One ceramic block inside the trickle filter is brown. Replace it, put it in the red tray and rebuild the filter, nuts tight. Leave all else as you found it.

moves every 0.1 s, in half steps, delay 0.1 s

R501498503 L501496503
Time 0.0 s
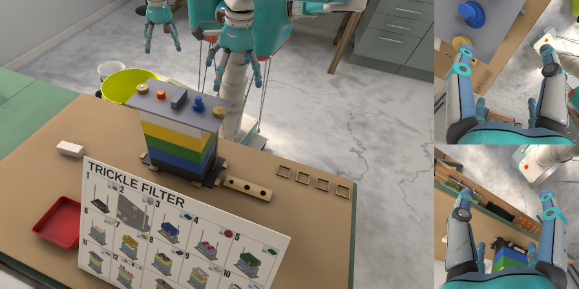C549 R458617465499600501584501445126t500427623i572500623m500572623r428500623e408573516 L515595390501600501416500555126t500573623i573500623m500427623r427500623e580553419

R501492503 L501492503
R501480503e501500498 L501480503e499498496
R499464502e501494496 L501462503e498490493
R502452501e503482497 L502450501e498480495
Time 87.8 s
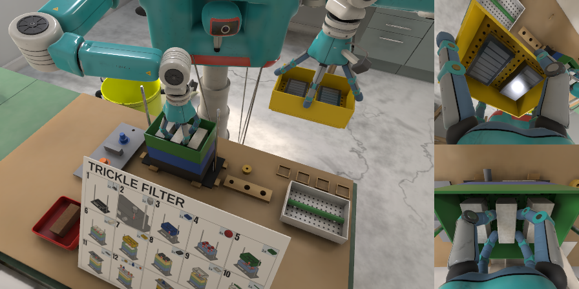C549 R481638377499600500540500409045t500471622i529500623m500529623r471500623e410575383 L560588370500600500453500412114t500563624i593500612m500436624r410500614e626546398

hold
Ri502500500m500502500r498500500
Ri502500500
R499482502m500501500
R501464503
R501440503t500499500m500501500r499500500
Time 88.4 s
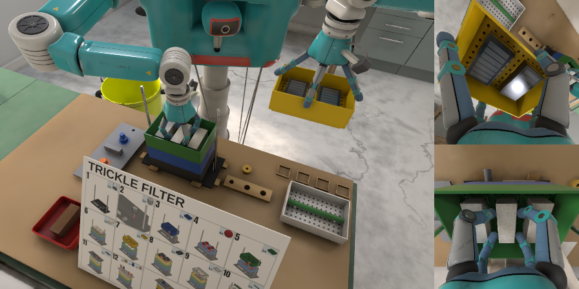C549 R481637377499600500540500409051t500468623i533500623m500532623r468500623e410575383 L560588370500600500453500412114t500563624i593500612m500436624r410500614e626546398

R497418501e495450496 L497496503
R488404498500494500500i501500500e487438500 L479494505
R476402491500486500500r499500500 L457492506
R450418480500472500500 L429490508
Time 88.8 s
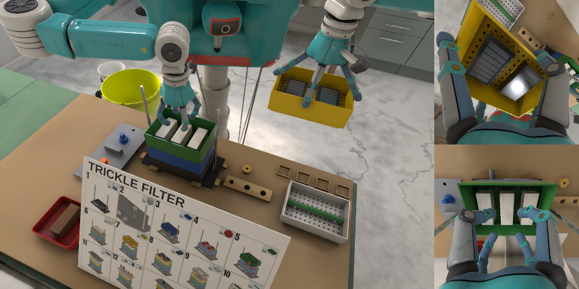C549 R480618376499600500543500410053t500467623i533500623m500533623r467500623e407562383 L557588370500600500453500412114t500563624i593500612m500436624r410500614e623546395

R426442469500460500500 L409488510
R409472463500450500500 L396488511
R403498463500444500500 L391488512
R405522474500440500500 L391488512
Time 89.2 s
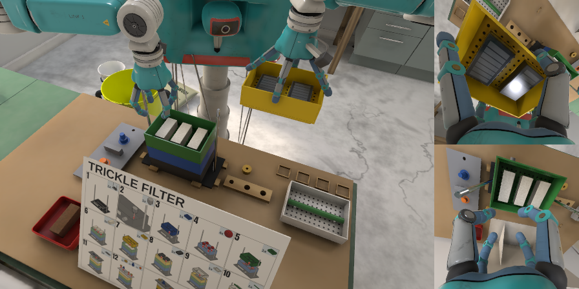C549 R464608369500600500569500428053t500467623i534500623m500533623r467500623e392558391 L537587372500600500453500412114t500563624i593500612m500436624r410500614e605544385

R410542489499436502500 L391486512501500503500
R422562510499438502500 L393488512
R434574525499440502500 L393488512
R443582534498442499500 L393488512
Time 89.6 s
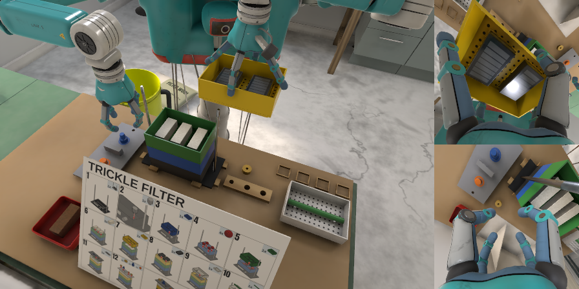C549 R447617367500600501592500460053t500467623i534500623m500533623r466500623e382562399 L517585374500600500453500412114t500563624i593500612m500436624r410500614e588542380

R450584539498446499500 L393488512
R451584540499446502500e465520543 L393490512
R452582538499446502500 L400498511
R452580538500450500500 L427530507
